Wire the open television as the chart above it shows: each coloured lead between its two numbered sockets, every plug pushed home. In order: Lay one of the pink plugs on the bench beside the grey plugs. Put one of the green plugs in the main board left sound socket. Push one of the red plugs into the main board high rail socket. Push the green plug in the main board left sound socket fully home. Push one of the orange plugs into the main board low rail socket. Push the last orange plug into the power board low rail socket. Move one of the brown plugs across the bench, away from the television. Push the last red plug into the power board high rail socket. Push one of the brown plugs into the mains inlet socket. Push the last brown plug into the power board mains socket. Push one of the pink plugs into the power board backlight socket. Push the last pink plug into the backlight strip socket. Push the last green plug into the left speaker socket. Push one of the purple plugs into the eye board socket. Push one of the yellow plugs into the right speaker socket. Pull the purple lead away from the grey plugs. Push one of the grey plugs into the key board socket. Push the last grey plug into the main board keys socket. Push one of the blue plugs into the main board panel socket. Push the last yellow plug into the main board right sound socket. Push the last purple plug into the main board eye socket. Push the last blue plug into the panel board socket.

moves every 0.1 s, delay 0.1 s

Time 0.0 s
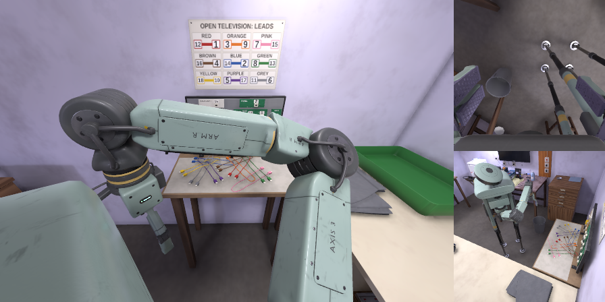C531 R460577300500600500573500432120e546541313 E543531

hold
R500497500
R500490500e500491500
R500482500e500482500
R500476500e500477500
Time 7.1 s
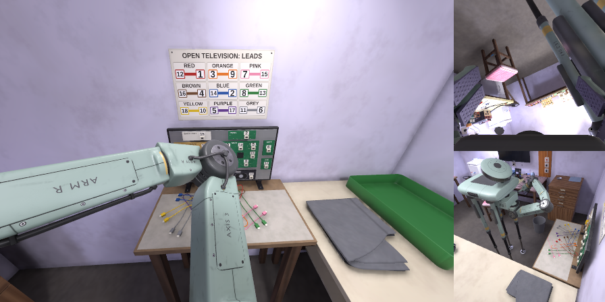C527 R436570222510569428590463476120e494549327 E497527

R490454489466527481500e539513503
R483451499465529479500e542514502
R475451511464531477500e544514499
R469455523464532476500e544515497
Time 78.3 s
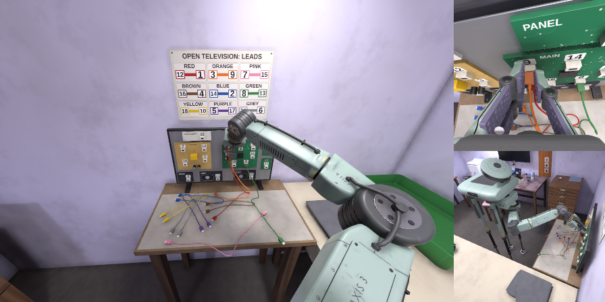C527 R503575408484568572598519503013e568557297 E497527

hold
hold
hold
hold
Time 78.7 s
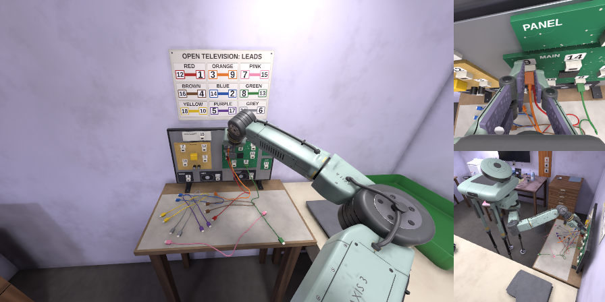C527 R503575408484568572598519503013e568557297 E497527

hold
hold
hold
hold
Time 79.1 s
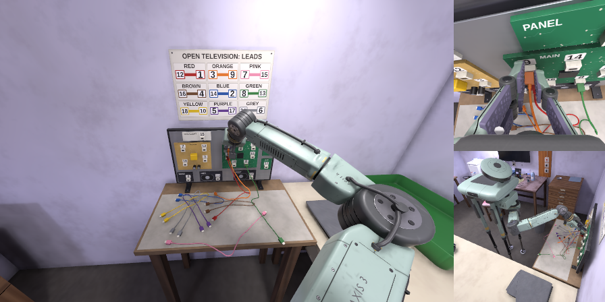C527 R503575408484568572598519503013e568557297 E497527

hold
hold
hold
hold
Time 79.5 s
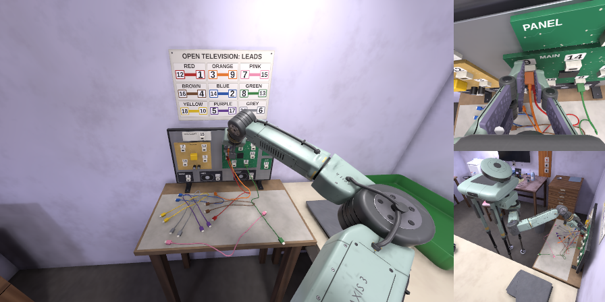C527 R503575408484568572598519503013e568557297 E497527

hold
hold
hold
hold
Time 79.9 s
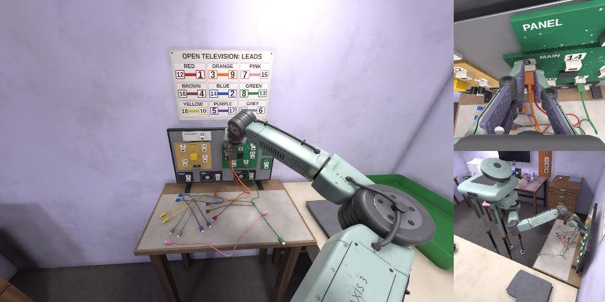C527 R503575408484568572598519503013e568557297 E497527

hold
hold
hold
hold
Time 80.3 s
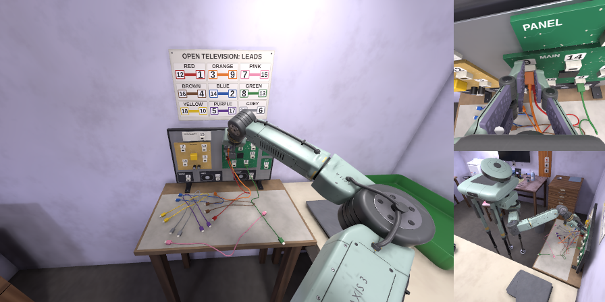C527 R503575408484568572598519503013e568557297 E497527

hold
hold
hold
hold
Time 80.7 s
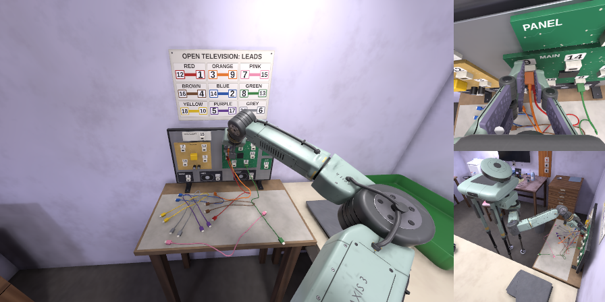C527 R503575408484568572598519503013e568557297 E497527

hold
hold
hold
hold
